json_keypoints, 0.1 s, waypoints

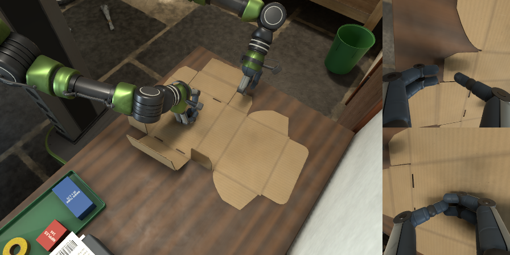R 547 57 8, 26 35 -90, 10 -94 -34, 0, tips 0 -5 127, 12 4 130, -12 1 126. L 652 214 21, 7 -17 -98, -1 -98 17, 26, tips 0 22 130, 12 -21 131, -12 -21 131. Base. Camera 799 -376 745, -27 44 -86, 85 53 1
{"right": {"points": [515.9, 14.4, 115.8, 545.6, 66.1, 11.2, 547.6, 47.4, 4.4], "thumb": [0.0, -5.0, 126.9], "index": [11.5, 3.9, 130.2], "middle": [-11.5, 1.3, 126.0]}, "left": {"points": [643.6, 234.4, 138.9, 651.6, 191.0, 25.0, 652.3, 236.4, 17.1], "thumb": [0.0, 22.2, 129.6], "index": [11.5, -20.8, 130.7], "middle": [-11.5, -21.2, 131.1]}, "base": [0.0, 0.0, 0.000]}

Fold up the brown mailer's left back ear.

{"right": {"points": [513.4, 13.4, 101.1, 543.0, 66.8, -2.7, 545.0, 48.2, -9.8], "thumb": [0.0, -5.9, 127.8], "index": [11.5, 4.3, 130.2], "middle": [-11.5, 8.3, 131.0]}, "left": {"points": [646.1, 234.8, 136.5, 654.4, 190.3, 22.9, 655.0, 236.3, 14.6], "thumb": [0.0, 22.5, 129.5], "index": [11.5, -20.3, 130.7], "middle": [-11.5, -21.7, 131.0]}, "base": [0.5, 0.4, 0.000]}
